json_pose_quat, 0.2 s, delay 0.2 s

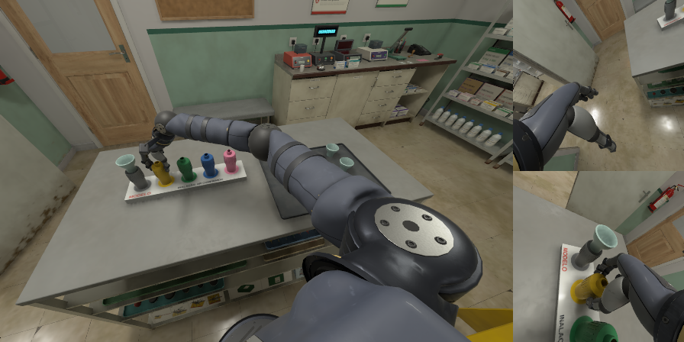R 731 -95 105, 0 0 -100, 82 57 0, 46, tips 15 15 125, 24 76 126, 6 76 126, -10 40 66, -22 39 60. L 349 506 295, 0 0 -100, -100 0 0, 96, tips 15 12 123, 21 -106 124, 4 -106 125, -13 -107 122, -28 -104 102. Base. Head -41 45. Camera 112 -53 579, 54 -46 -70, -65 -76 0
{"right": {"position": [0.731, -0.095, 0.105], "rotation": [0.000, 0.462, 0.887, 0.002], "gripper": 0.046, "thumb": [0.015, 0.015, 0.125], "index": [0.024, 0.076, 0.126], "middle": [0.006, 0.076, 0.126], "ring": [-0.010, 0.040, 0.066], "little": [-0.022, 0.039, 0.060]}, "left": {"position": [0.349, 0.506, 0.295], "rotation": [0.000, 0.707, -0.707, 0.000], "gripper": 0.096, "thumb": [0.015, 0.012, 0.123], "index": [0.021, -0.106, 0.124], "middle": [0.004, -0.106, 0.125], "ring": [-0.013, -0.107, 0.122], "little": [-0.028, -0.104, 0.102]}, "base": [0.000, 0.000, 0.000], "head": [-0.708, 0.781]}

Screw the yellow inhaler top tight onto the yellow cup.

{"right": {"rotation": [0.000, 0.584, 0.812, 0.002], "gripper": 0.029, "thumb": [0.016, 0.022, 0.124], "index": [0.023, 0.070, 0.125], "middle": [0.006, 0.072, 0.124], "ring": [-0.010, 0.040, 0.065], "little": [-0.022, 0.039, 0.059]}}
